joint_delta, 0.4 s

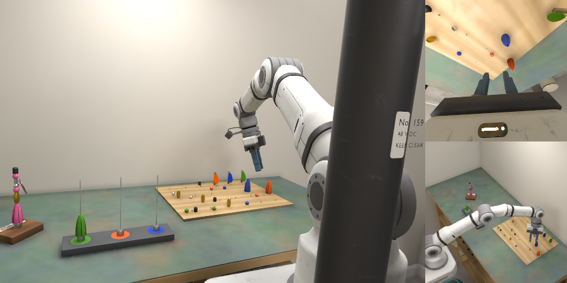R joints 14 57 53 -17 79 -59, 710 -222 121, -21 -24 -95, 76 -65 -1, 31. Torso joints 496. Base. Camera -245 342 376, 92 -36 -15, -35 -93 6

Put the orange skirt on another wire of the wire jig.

R534599361490527449500 B500500500
